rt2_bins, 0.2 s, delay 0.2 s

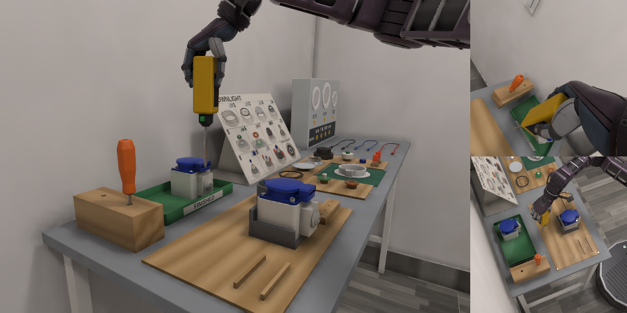R 494 -414 294, 1 -1 -100, 100 2 1, 37, tips 13 15 104, 18 64 105, 4 64 105, -11 64 102, -23 60 92. Base. Camera 268 138 283, 28 -93 -23, -96 -29 0

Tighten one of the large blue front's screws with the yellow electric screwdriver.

0 115 125 127 129 127 133 184 127 128 128 128 128 128 128 128 128 128 128 128 128 128 128 128 128 128
